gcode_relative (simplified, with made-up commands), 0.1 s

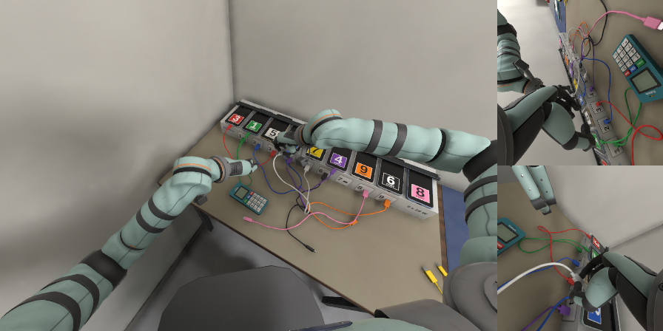R 505 -191 875, 6 -8 -99, 82 57 0, 1, tips 15 32 90, 15 53 91, 6 38 53. L 469 -47 895, 76 -10 -65, 13 99 0, 17, tips 14 -19 90, 14 -60 91, 5 -37 63. Base. Head -9 46. Camera 151 -14 1331, 57 -10 -82, -15 -99 2

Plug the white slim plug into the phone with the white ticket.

T1 G91 G1 X11.1 Y14.8 Z-2.2 A-0.2 B-0.1 C4.2 S0.0
T2 G91 G1 X14.4 Y-6.1 Z0.4 A-0.9 B-0.6 C-6.4 S17.6
